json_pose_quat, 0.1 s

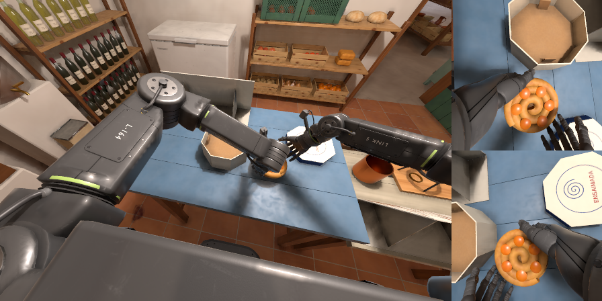R 504 -132 112, -37 75 -55, 58 -28 -77, 24, tips 57 73 72, 26 105 94, 4 115 98, -18 109 94, -37 90 82. L 470 -90 112, 65 -53 -54, 14 -62 77, 24, tips 58 -74 72, 26 -106 94, 5 -115 98, -17 -109 93, -38 -89 82. Base. Camera 127 12 598, 58 11 -81, 18 -98 0
{"right": {"position": [0.504, -0.132, 0.112], "rotation": [0.474, -0.800, -0.367, 0.012], "gripper": 0.024, "thumb": [0.057, 0.073, 0.072], "index": [0.026, 0.105, 0.094], "middle": [0.004, 0.115, 0.098], "ring": [-0.018, 0.109, 0.094], "little": [-0.037, 0.090, 0.082]}, "left": {"position": [0.470, -0.090, 0.112], "rotation": [0.381, 0.854, 0.208, 0.287], "gripper": 0.024, "thumb": [0.058, -0.074, 0.072], "index": [0.026, -0.106, 0.094], "middle": [0.005, -0.115, 0.098], "ring": [-0.017, -0.109, 0.093], "little": [-0.038, -0.089, 0.082]}, "base": [0.000, 0.000, 0.000]}

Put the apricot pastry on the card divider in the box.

{"right": {"position": [0.505, -0.124, 0.163], "rotation": [0.508, -0.795, -0.331, 0.005], "gripper": 0.021, "index": [0.027, 0.106, 0.094], "middle": [0.004, 0.107, 0.103], "ring": [-0.016, 0.101, 0.098]}, "left": {"position": [0.475, -0.080, 0.163], "rotation": [0.426, 0.839, 0.179, 0.287], "gripper": 0.021, "index": [0.026, -0.105, 0.095], "middle": [0.004, -0.108, 0.102], "ring": [-0.015, -0.101, 0.098]}, "base": [0.000, 0.000, -0.001]}
